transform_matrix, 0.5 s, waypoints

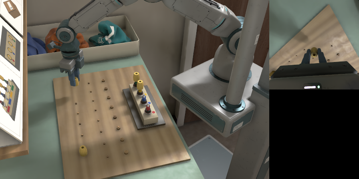R 421 507 85, -1 0 -100, 57 -82 -1, 24. Base. Camera -543 916 867, 63 -46 -63, -59 -81 0
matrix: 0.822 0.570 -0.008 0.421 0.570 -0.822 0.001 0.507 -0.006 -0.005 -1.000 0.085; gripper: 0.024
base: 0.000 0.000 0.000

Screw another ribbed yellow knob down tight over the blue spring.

matrix: 0.378 0.926 -0.011 0.253 0.926 -0.378 -0.007 0.398 -0.011 -0.007 -1.000 0.126; gripper: 0.018
